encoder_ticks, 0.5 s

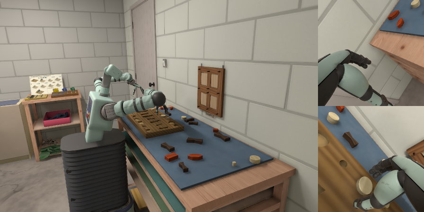R joints 111 59 -78 121 96 -98 118, 518 -76 79, 1 0 -100, 100 5 1, 60, tips 13 6 105, 17 79 106, 3 78 106. L joints 96 116 -74 102 131 -67 13, 500 459 144, -1 -1 -100, -97 25 1, 81, tips 13 10 103, 18 -89 104, 3 -90 105. Torso joints 140. Base. Camera -101 -1505 568, 37 89 -27, 92 -40 -3
3305,2719,1165,3430,3138,930,3390,60,13,6,105,17,79,106,3,78,106,3138,3365,1210,3214,3542,1280,2200,81,13,10,103,18,-89,104,3,-90,105,140,0,0,2048

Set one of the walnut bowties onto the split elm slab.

3240,2693,1250,3326,3118,1066,3036,65,13,1,105,18,79,105,3,79,105,3137,3368,1210,3216,3542,1282,2199,81,13,10,103,18,-89,104,3,-90,105,141,0,0,2048
